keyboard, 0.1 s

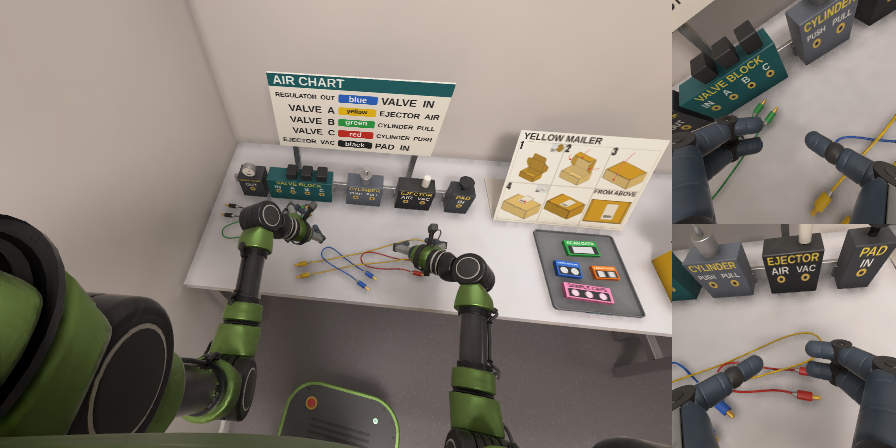R 228 787 438, 1 70 72, 100 3 -4, 40, tips 0 -29 130, 12 28 131, -12 28 131. L -82 786 515, 17 70 69, 75 36 -55, 40, tips 0 29 130, 12 -28 130, -12 -28 130. Base. Camera 904, 0 84 54, 100 0 0

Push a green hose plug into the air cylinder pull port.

R> r1 s1 x1 L> r1 s1 B 5 0 0.4
